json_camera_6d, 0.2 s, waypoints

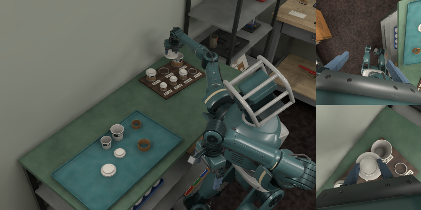R 86 -339 2261, -11 38 92, 98 -13 17, 53. L 170 235 1225, -2 74 68, -44 -61 65, 110. Base. Camera 1422, 2 -74 -67
{"right": {"position": [0.086, -0.339, 2.261], "rotation": [-0.180, -0.916, 0.359, 0.978, -0.126, 0.167], "gripper": 0.053}, "left": {"position": [0.170, 0.235, 1.225], "rotation": [-0.896, 0.287, -0.340, -0.444, -0.614, 0.652], "gripper": 0.110}, "base": [0.000, 0.000, 0.000]}

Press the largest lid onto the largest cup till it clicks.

{"right": {"position": [0.088, -0.339, 2.264], "rotation": [-0.173, -0.916, 0.361, 0.979, -0.121, 0.163], "gripper": 0.050}, "left": {"position": [0.172, 0.232, 1.226], "rotation": [-0.896, 0.283, -0.343, -0.444, -0.613, 0.654], "gripper": 0.110}, "base": [-0.039, -0.018, 0.000]}
